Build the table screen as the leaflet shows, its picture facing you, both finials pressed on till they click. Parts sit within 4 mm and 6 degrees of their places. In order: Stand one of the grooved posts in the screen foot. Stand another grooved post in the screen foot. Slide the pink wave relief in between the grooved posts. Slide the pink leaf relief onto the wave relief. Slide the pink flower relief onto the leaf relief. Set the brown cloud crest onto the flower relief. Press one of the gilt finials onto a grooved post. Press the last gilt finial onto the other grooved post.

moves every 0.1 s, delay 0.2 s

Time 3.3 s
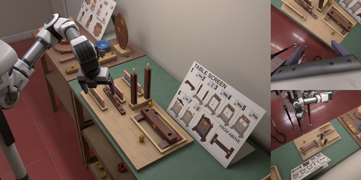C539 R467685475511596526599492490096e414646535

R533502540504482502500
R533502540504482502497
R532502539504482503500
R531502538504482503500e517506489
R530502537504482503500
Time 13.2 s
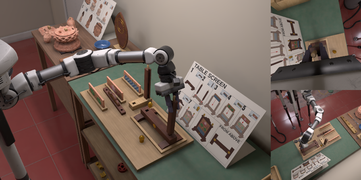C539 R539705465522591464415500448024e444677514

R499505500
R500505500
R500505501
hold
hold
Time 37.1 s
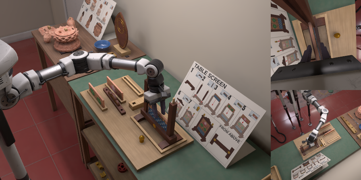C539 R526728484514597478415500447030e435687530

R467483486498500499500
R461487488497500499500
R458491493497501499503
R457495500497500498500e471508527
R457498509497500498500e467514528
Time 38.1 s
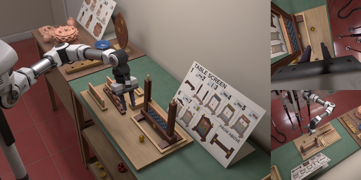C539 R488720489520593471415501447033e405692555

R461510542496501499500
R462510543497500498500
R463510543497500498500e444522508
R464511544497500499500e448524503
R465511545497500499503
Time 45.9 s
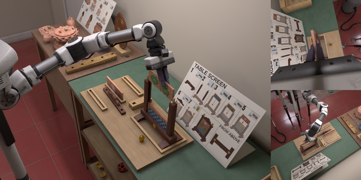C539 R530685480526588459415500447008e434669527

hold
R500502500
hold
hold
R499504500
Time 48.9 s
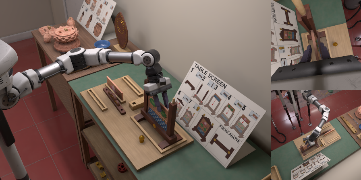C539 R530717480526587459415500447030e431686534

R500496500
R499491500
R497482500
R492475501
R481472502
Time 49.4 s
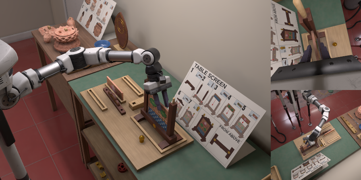C539 R529713480526587459415500447030e431684534

R470473505
R463477508499500499500
R460482512498500499503
R460488517
R462494522498501500500
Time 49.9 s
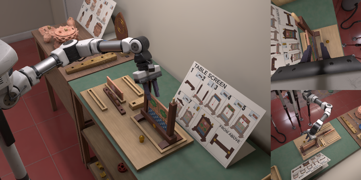C539 R514701483527587458415501447030e421679544

R465500527
R467505531498500500500
R470511536498500500500
R472515540
R474519543499500499500
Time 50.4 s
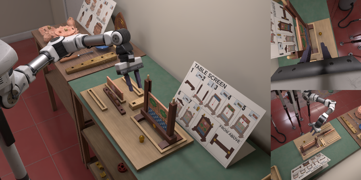C539 R497701498528585456415500447033e402684556

R475521544499500499503
R475523545498500499500
R476524545498501500504
R478524546
R479524546499500500500e472521503
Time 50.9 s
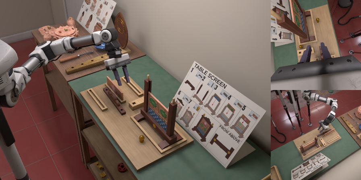C539 R484712521530583453415501447037e383696562

R480525546e474522501
R481526546499500499500
R482526545499500499500
R483525543499500499503
R486521537499500500500
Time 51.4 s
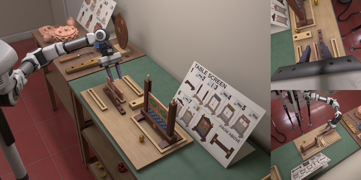C539 R474725544531582451415501447037e370706563

R490517529
R493512519500500500500
R496507511
hold
hold
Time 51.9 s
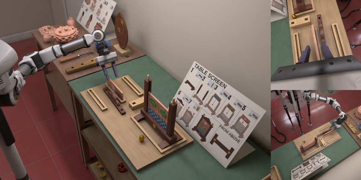C539 R469733558531581450415500447040e366709562

hold
hold
R500500501
hold
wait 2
R502503497500500500495
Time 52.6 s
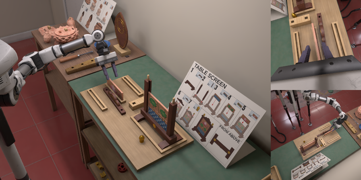C539 R468733558531581451415500447040e366709562

R504508494500500500490
R506515490499500500500
R507520488
R507520488
R507517489
R505511493
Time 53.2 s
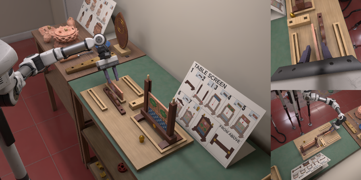C539 R471740554531581450415500447030e368714561

R503507495
R501503498
hold
hold
R500500500500500500470
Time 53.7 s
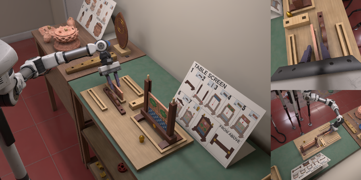C539 R473744551531581450415500447030e368715561

hold
hold
hold
hold
hold
hold
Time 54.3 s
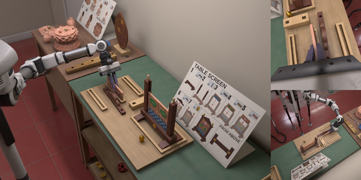C539 R473744551531581450415500447009e368715561

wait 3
R500495500
R500488500
R501477499
R502468497
R505461491
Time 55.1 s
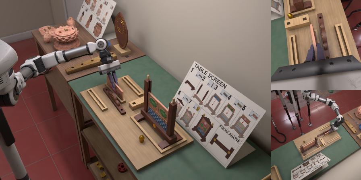C539 R473739551531581450415500447008e369713561

R508459484
R513459476
R517459471
R520459467
R520460466
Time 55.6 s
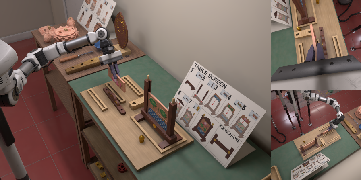C539 R478719542531581450415500447008e375702563

R521460465
R522461465
R522461464
R523462464
R524463464
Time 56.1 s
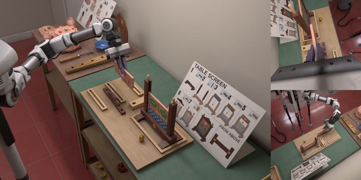C539 R489698524531581450415500447008e389689561

R525464464
R526467464
R529470465
R532475466
R535479467
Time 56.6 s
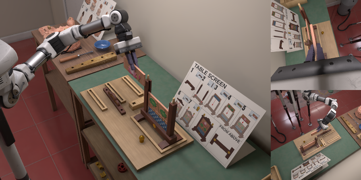C539 R504679503531581450415499447008e406675553

R537483468500499499500
R538487469
R535491473
R531495479
R522498486
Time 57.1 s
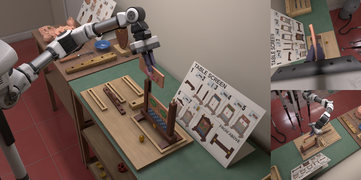C539 R520672489531581450415500447008e424666537

R514499491
R507499496
hold
hold
hold
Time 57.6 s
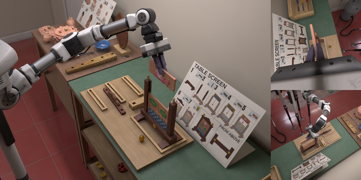C539 R527672484532581450415500447008e430664531

hold
R499505501
R499510501
R499518501500501500500
R499522501
R499525501
R500522500
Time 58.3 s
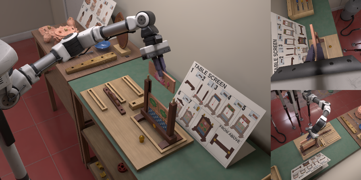C539 R527677484531581450415500448008e429668533

R500517499
R500512500
R500509501
R500507500
hold
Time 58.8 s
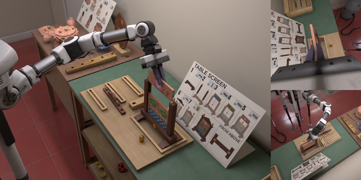C539 R527686484531581450415500448008e428673536

hold
hold
R499504500
R499511500
R500520501500500501500
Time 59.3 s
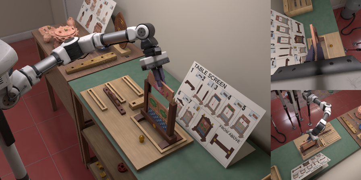C539 R527688484531581450415500448008e427674536

R500526500
R500527500
R500523500
R500515500
R500508500
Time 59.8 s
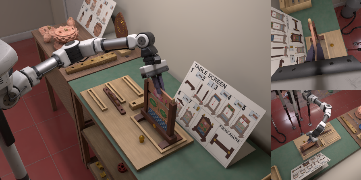C539 R527700484530581450415499448008e426680539

hold
hold
hold
R500502500500500500522
hold
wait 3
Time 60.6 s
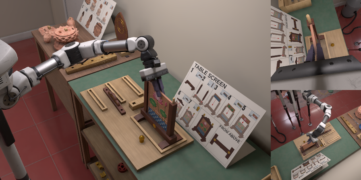C539 R527701484531581450415500448009e426681539

hold
hold
hold
R500497500
R500494500
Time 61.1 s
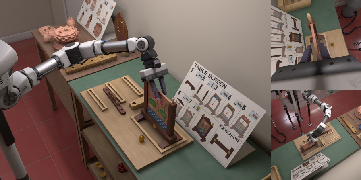C539 R527702484531581450415500448030e426682539

R499486501
R498478503
R492472509
R484470517499500500500
R476473526498501499503
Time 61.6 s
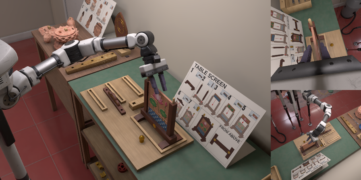C539 R526694486531581450415500448030e426677539

R471477533498501499500e474501521
R467485536498501499504
R467493536498501499500
R467502535498501499500
R466510534498501499500
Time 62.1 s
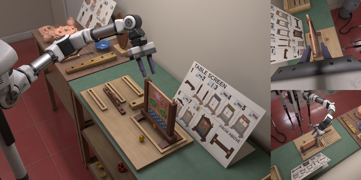C539 R511684502532578447414500448034e412677549

R467518533498501499503
R468526532497501499500
R469533530
R469538529498501499500
R470541528498501499503
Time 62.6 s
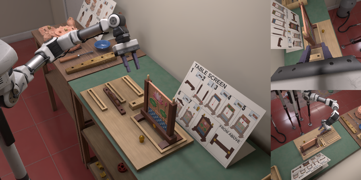C539 R494694519533575443414500449037e394690560

R472543527498501499500
R473544526498501500500
R473545525498501500500
R472546525498500499503
R473545525498500499500
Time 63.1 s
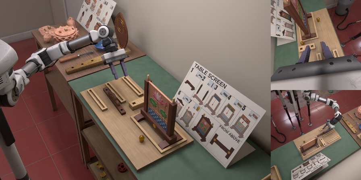C539 R479716533534573440413500451040e376707562

R475541523498501499500
R478536520
R483527516499500499500
R489518510499500500500
R494510506
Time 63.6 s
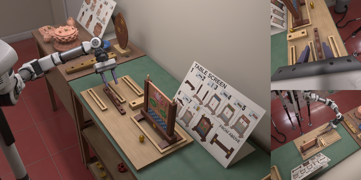C539 R468736544535570438413500451043e363721559

hold
hold
hold
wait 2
R502503497
R504506494500500500493
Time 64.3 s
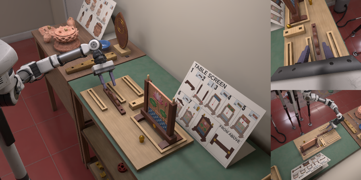C539 R466738546535570437413500451043e362722559

R506511489
R508515486500500499492
R509517484
R508516485
R507514487
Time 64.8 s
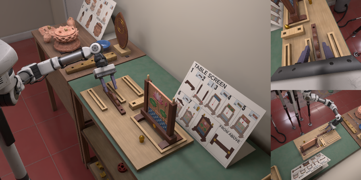C539 R469743541535569437413500451035e363725557

R506511490
R504507494
R502505496
hold
R500501499
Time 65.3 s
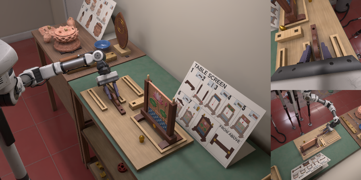C539 R472749535535569437413501451035e364728556

hold
R500500500500500500465
hold
hold
hold
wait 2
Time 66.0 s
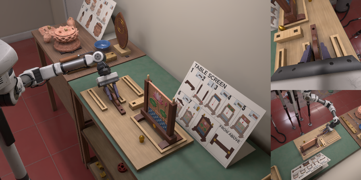C539 R472749535535569437413501451014e364729556

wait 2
R500495500
R500488500
R502476498
R504466495
R508458489
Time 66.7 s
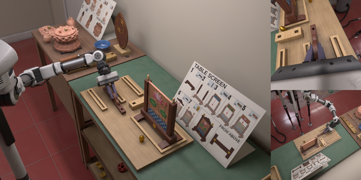C539 R472746535535569437413500451013e365726557

R512456482
R516454477
R519454473500499500500
R521454471
R522454470
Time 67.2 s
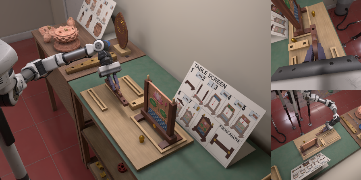C539 R478725527535570438413500451013e373714561

R523455471
R523456471499499500500
R524457471
R525458470500499499500
R528461470500499499500
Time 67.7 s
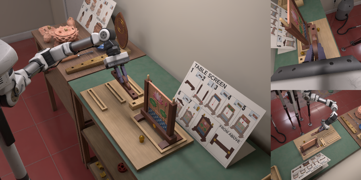C539 R489701512536570438413500450013e389698560

R531465471
R535470473500499500500
R538474474
R540478475500498499500
R542482476
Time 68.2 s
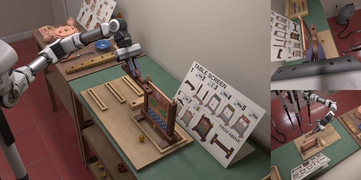C539 R505683497536570438414500449013e408683553

R539487480
R534492484
R525496490
R516498494
R508499498
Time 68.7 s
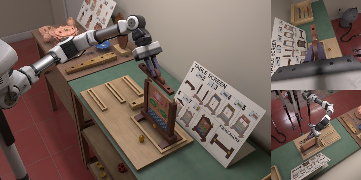C539 R524676486537570439415500448013e424676540

hold
hold
hold
hold
R499503500
R499506500500499500500
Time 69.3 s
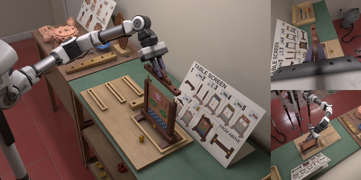C539 R527676485538569439415500448013e425675539

R499511501
R499514501
R500512500
R500508500
hold
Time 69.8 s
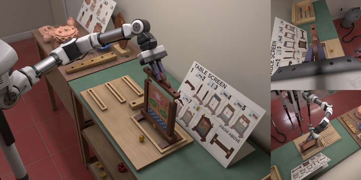C539 R527681485539569439415500447013e424678540

hold
hold
R500501500
R500504500
R500506500
R500506500
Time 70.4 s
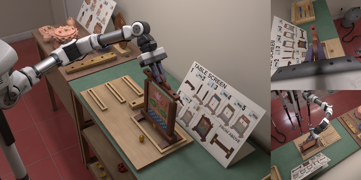C539 R527683485539569439415501447013e424679541

R500505500
R500505500
R500506500
R500506500
R500506500
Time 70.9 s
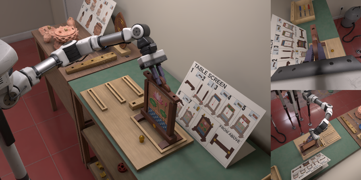C539 R527686485539569439415500447013e424681541

R500505500
R500505500
R499505500e499507501
R499506500
R500506501
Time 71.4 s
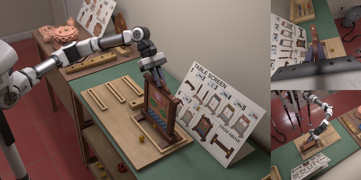C539 R527689485539569439415501447013e423683542

R500504500
R500502500
hold
hold
hold
R500500500500500500500
